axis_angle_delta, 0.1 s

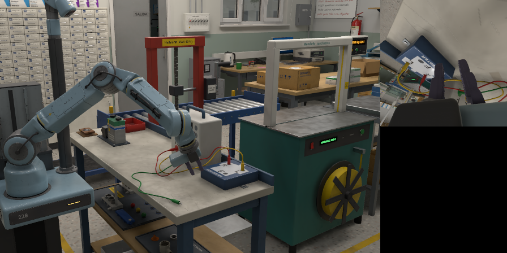R 503 480 90, 0 44 -90, -45 -80 -39, 23. Base. Camera 1550 -263 587, -80 54 -26, 56 83 0

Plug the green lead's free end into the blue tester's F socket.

position: -0.4 -3.9 -0.2; rotation: -0.50 -0.63 0.60 18.3
base: 0.0 0.0 0.0
